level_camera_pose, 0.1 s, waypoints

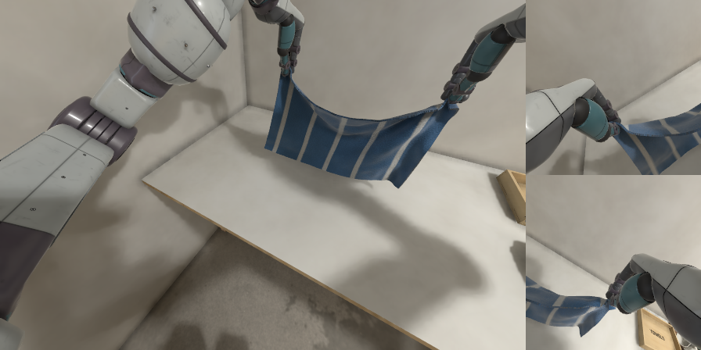R 410 150 393, 9 98 15, 48 -18 86, 0, tips 19 56 151, 31 64 155, 6 62 151. L 72 149 590, 9 98 15, -50 18 -85, 0, tips 20 -46 153, 31 -62 155, 8 -61 154. Base. Head 10 45. Camera 504, 0 71 71, 100 0 0
R602538348509598515548482586000t500500500i500500500m500500500 L518537398509598515450518415000t500500500i500500500m500500500 B500500500 E500500

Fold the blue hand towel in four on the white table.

R604537347509598515548483586000t506529485i497475488m500494497 L519537397509598515450517415000t506465484i497524489m499510495
